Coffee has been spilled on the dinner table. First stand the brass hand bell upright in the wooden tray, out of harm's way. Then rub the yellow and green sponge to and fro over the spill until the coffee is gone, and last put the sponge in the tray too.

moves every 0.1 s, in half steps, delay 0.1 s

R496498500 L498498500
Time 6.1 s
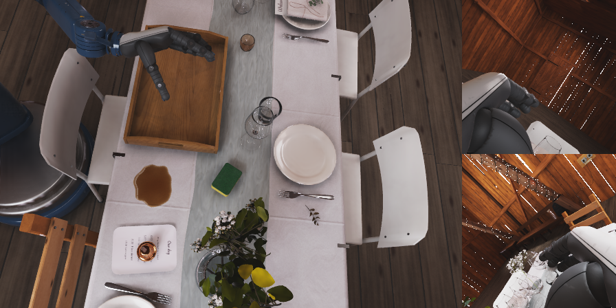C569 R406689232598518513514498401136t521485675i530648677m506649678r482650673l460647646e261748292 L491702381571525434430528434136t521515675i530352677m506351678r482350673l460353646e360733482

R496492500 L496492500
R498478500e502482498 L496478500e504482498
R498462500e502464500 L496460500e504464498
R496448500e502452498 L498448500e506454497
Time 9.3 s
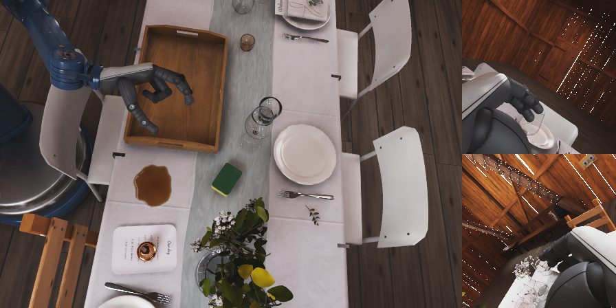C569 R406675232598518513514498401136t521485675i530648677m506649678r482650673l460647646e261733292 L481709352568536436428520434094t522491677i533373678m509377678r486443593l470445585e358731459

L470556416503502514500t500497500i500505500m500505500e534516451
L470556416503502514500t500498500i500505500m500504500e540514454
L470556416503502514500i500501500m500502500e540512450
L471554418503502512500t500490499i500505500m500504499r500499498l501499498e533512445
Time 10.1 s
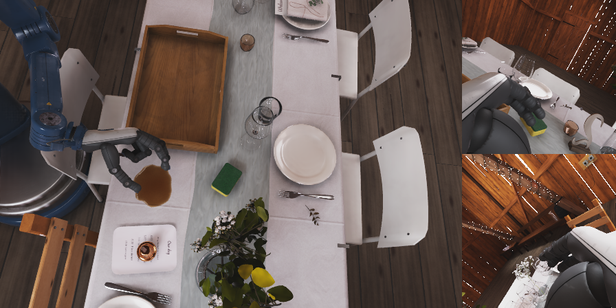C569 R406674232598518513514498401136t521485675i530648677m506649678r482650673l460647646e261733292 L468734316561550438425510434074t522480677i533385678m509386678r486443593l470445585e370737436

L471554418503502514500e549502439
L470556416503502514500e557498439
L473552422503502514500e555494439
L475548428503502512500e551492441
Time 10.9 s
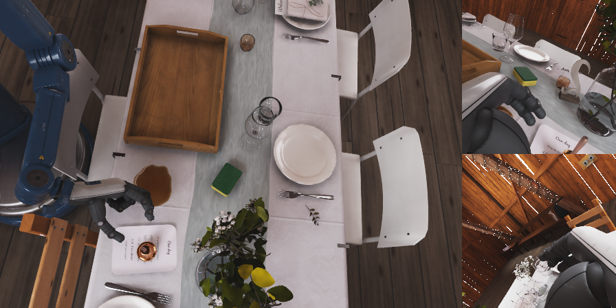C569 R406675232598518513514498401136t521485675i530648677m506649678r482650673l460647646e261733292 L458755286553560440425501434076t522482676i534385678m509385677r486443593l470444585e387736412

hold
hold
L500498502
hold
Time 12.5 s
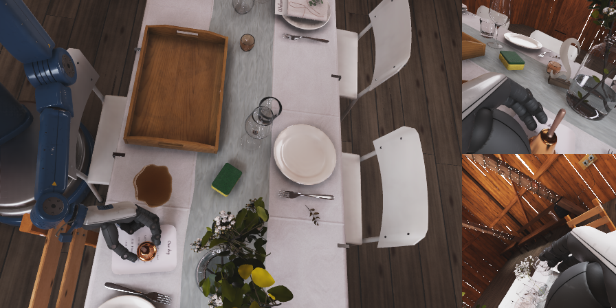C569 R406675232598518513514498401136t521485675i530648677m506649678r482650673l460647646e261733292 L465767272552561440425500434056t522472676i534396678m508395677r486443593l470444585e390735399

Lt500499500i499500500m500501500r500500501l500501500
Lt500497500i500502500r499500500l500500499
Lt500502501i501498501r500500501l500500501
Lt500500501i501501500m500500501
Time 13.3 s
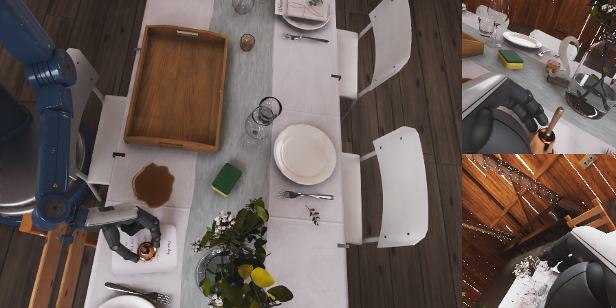C569 R406675232598518513514498401136t521485675i530648677m506649678r482650673l460647646e261733292 L465768272552561440424500435045t522467677i534401678m508400678r486443593l469444584e390734397

Lt500496500i500506500m501506500
Lt499495500m500505500
Li500505500m500506500
Lt499500500i500506500m500501500
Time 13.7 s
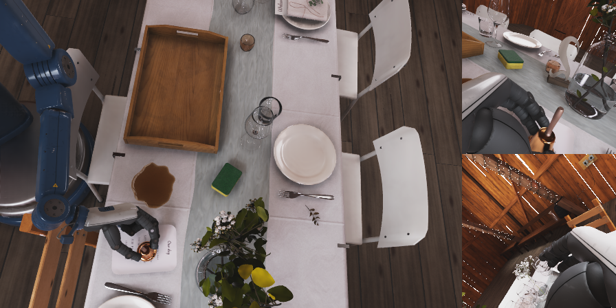C569 R406675232598518513514498401136t521485675i530648677m506649678r482650673l460647646e261733292 L465768272552561440424500435035t522462677i534408678m509405679r486443593l470444584e390734397

hold
Li500506500m500500499
Lt500492498i499502499m500505498
Lt501484496i499505498m499508497r499499497l500500497
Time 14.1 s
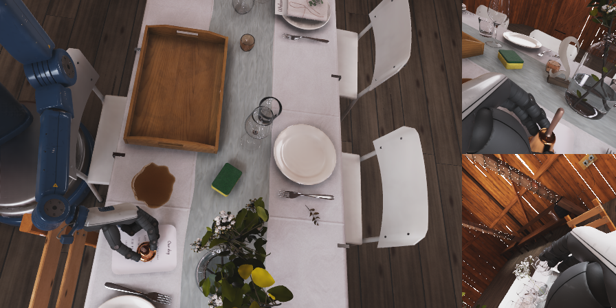C569 R406675232598518513514498401136t521485675i530648677m506649678r482650673l460647646e261733292 L466767272552561440424500434034t521464677i534412679m509406678r486443593l470444584e390734397

Lt502477495i498507497m499511497r500500496l501500496
Lt502477494i499509497m499511496r500500496
Lr500500496l501499496
Lr500500496
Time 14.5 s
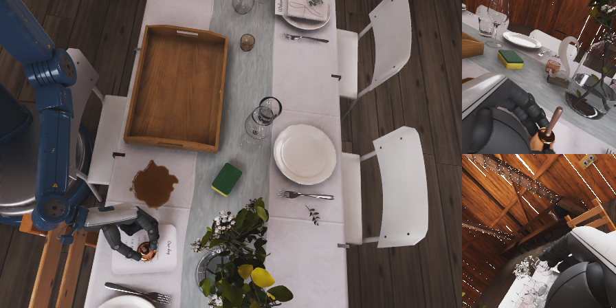C569 R406675232598518513514498401136t521485675i530648677m506649678r482650673l460647646e261733292 L465767272552561440424500435030t522461677i534412678m509407678r486443590l470444581e390734397

Li498509497r500500496l501499497
Lr500499496l500499497
L500496502
L501480506r499499496l500499497
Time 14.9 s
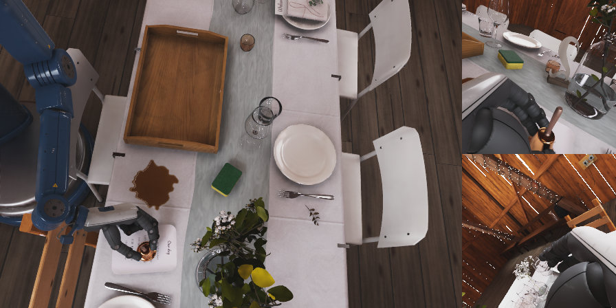C569 R406675232598518513514498401136t521485675i530648677m506649678r482650673l460647646e261733292 L465767272552561440424500435030t522461677i534412678m509407678r486442585l470443576e390734397

L501460512
L504436520t501479494r499499497l500499497e511498509
L506420528e532494517
L510412545r500498498l500499498e539492533
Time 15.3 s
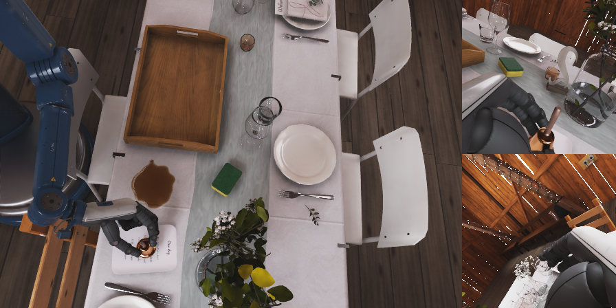C569 R406675232598518513514498401136t521485675i530648677m506649678r482650673l460647646e261733292 L466760274552561440424500435030t522461677i533412678m509407678r486442581l470442574e391734399

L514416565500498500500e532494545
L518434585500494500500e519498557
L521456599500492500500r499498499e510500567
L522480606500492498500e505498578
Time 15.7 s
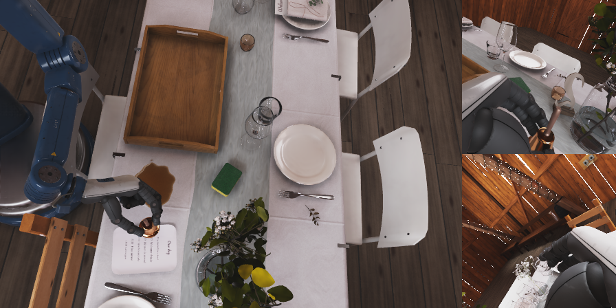C569 R406675232598518513514498401136t521485675i530648677m506649678r482650673l460647646e261733292 L469743289553562442426500433030t522461677i533412678m509407678r486440580l469441572e397734409

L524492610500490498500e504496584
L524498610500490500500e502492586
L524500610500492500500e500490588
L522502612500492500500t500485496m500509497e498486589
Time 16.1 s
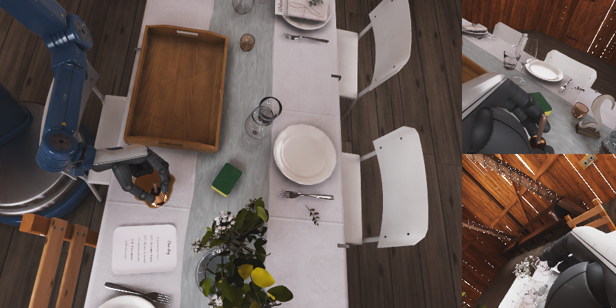C569 R406674232598518513514498401136t521485675i530648677m506649678r482650673l460647646e261733292 L474741309556562444430500429022t522456675i533415677m509410677r485439579l469441572e397733427

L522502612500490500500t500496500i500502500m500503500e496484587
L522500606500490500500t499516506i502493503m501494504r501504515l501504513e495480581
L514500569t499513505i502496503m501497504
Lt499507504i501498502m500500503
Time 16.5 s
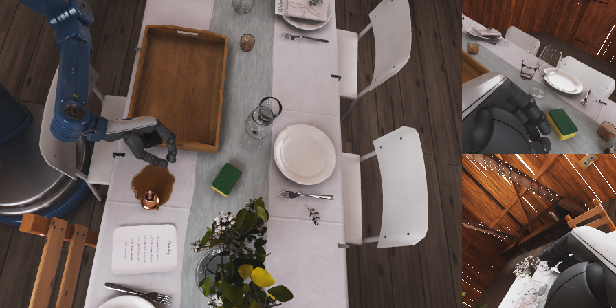C569 R406674232598518513514498401136t521485675i530648677m506649678r482650673l460647646e261733292 L479742334558562447434499425009t522447675i533418677m509416676r486442587l469444578e396729447

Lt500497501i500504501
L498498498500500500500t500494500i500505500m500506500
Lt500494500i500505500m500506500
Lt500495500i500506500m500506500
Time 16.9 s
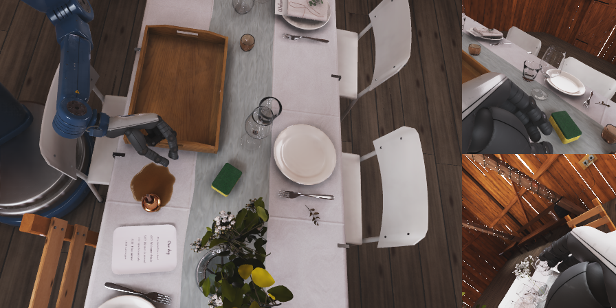C569 R406675232598518513514498401136t521485675i530648677m506649678r482650673l460647646e261733292 L480742335558562447434499425007t522448677i534420678m509419678r486443594l470445585e396728450

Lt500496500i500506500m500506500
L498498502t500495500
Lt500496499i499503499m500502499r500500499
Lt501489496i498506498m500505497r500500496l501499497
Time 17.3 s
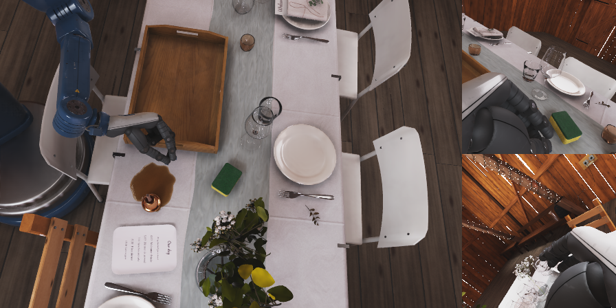C569 R406674232598518513514498401136t521485675i530648677m506649678r482650673l460647646e261733292 L480742336558562447434499425000t522443677i534426678m509426678r486443594l470445585e396728450

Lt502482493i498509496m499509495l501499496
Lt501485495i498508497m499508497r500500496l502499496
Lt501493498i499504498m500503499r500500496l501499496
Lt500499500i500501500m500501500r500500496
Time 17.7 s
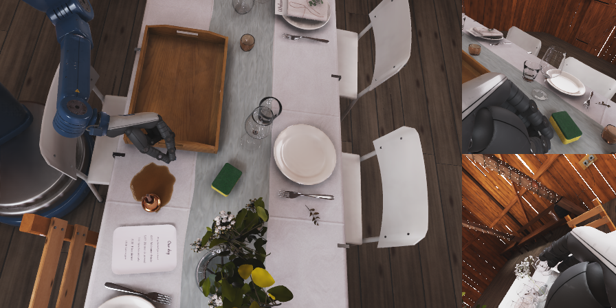C569 R406674232598518513514498401136t521485675i530648677m506649678r482650673l460647646e261733292 L480742336558562447434499425000t521440676i533428678m508428677r486443590l471444581e396728450

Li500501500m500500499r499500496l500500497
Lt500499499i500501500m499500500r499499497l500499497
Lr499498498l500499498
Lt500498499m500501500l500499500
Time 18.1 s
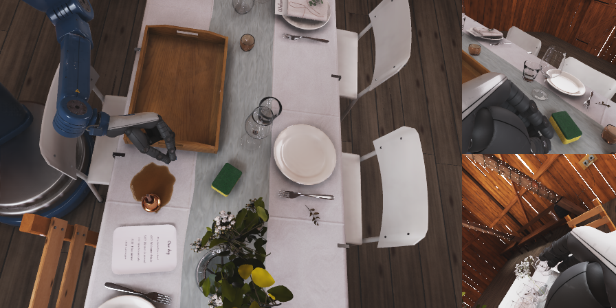C569 R406674232598518513514498401136t521485675i530648677m506649678r482650673l460647646e261733292 L480742336558562447434499425000t521441676i534427678m508427677r486442585l470443577e396728450

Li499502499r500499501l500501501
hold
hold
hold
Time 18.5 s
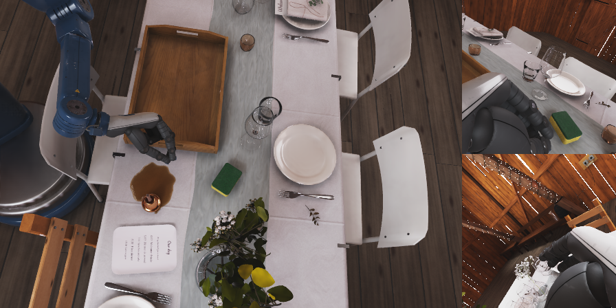C569 R406674232598518513514498401136t521485675i530648677m506649678r482650673l460647646e261733292 L480742336558562447434499425000t521441676i533427678m509427678r486441586l469443577e396728450

hold
L477502494i500501500
L457510488500498500500t500507501i501491501m501491501r500501502l501500502
L436516482t500525502i503474502m501474503r500502504l501501505e468518477
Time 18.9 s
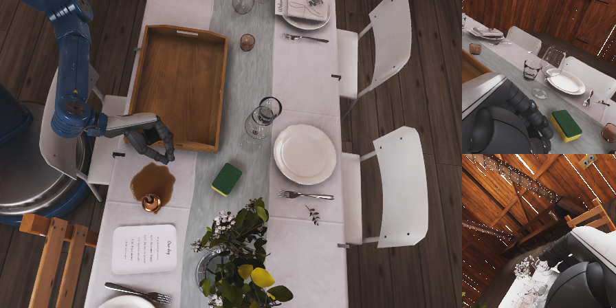C569 R406675232598518513514498401136t521485675i530648677m506649678r482650673l460647646e261733292 L477743335558562447434498425000t521441676i534427678m509427678r486441586l469443577e395728450

L426520477502498498500t500533501i502466500m500469501r500501507l501501506e463518473
L421528467502496498500t500530500i500467500m500470499r500501506l500501505e457520466
L422534461t500519499i498483498m499482498r500500503e456522458
L434536458500498500500i498493499r500500502e462520455
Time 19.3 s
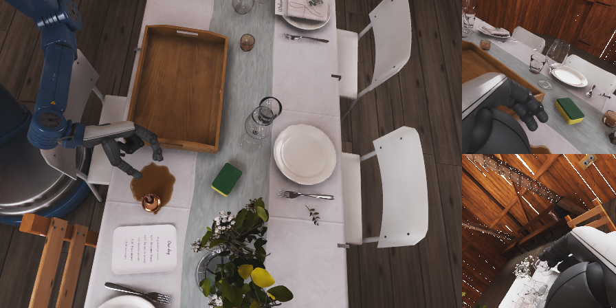C569 R406674232598518513514498401136t521485675i530648677m506649678r482650673l460647646e261733292 L464747330560562449435500424055t521471677i536394679m509396679r486443592l470444583e387732445

L446534459500498500500m500497500e468518457
L461528463t500501500e476512460
L471522472l501500500e483508469
L487510487500500500500e492504483
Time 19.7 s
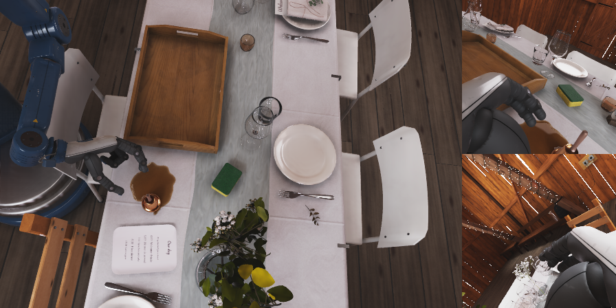C569 R406675232598518513514498401136t521485675i530648677m506649678r482650673l460647646e261733292 L452755321562561451437501422072t521481677i534388678m509387678r486443594l469445584e380736436

Le499502492
hold
hold
L515510491t500498500i500502500m500502500
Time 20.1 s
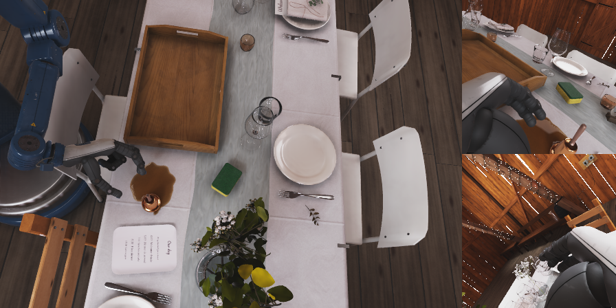C569 R406674232598518513514498401136t521485675i530648677m506649678r482650673l460647646e261733292 L451756320562561451437501422072t521480677i534388678m509387678r486443594l470445585e379736435

L532524477t500495500i500505500m500505500
L543536466t500495500m500505500e523500464
L547538464498500502500t500495500i500505500m500505500e527500461
L543534468t500496500i500504500m500505500e523500464
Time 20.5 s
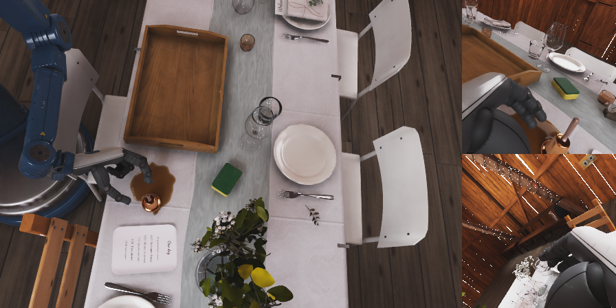C569 R406674232598518513514498401136t521485675i530648677m506649678r482650673l460647646e261733292 L456760315562561451437501422064t521477677i534392678m509391678r486443594l470445585e381737430

L536526475t500496500e519500468
L524518482t500498500i500501500m500501500r500500499
L517510488t500492499i500504500m500504499r500500497l500500498
Lt500500499i500499500m500501500r499500500l500500501
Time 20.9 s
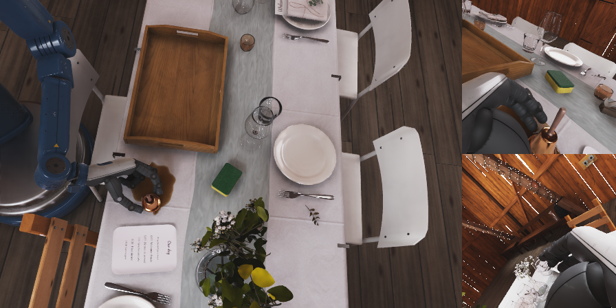C569 R406674232598518513514498401136t521485675i530648677m506649678r482650673l460647646e261733292 L465767309561562450437500422056t521472677i534395678m509396678r486443594l470445584e385737424

Lt499500500i500501500m500499500r500500501l500500501
L498498500t500503500i500499500m500498500
Lm500499500
hold
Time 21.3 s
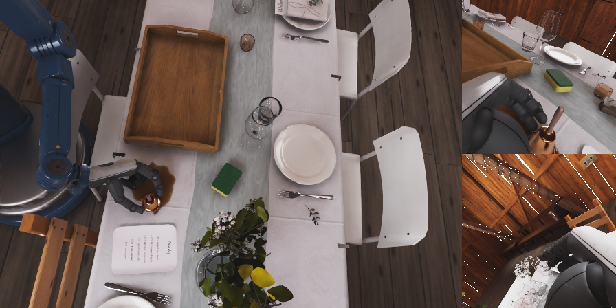C569 R406674232598518513514498401136t521485675i530648677m506649678r482650673l460647646e261733292 L465768309561562450437500422054t521471676i534396678m509396678r486443594l470445585e385737423

hold
Lt500497500i500503500m500503500
Lt500496500i500505500m500505500
hold
